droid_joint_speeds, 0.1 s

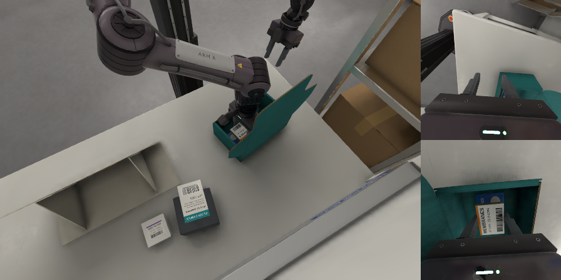R joints 72 21 -109 78 -62 -12 56, 462 -90 60, 0 -1 -100, -100 -2 0, 56. L joints 83 63 -119 123 -45 -10 52, 334 166 140, 1 -31 -95, 100 1 0, 49. Torso joints 932. Base. Camera 710 -378 734, -38 23 -90, 61 79 -6

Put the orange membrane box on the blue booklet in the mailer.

[-0.15, -0.06, -0.06, -0.21, 0.16, -0.02, -0.14, 0.58, 0.00, -0.01, 0.00, 0.00, 0.00, -0.01, 0.01, 0.56, 0.000, 0.000, 0.000, 0.00]
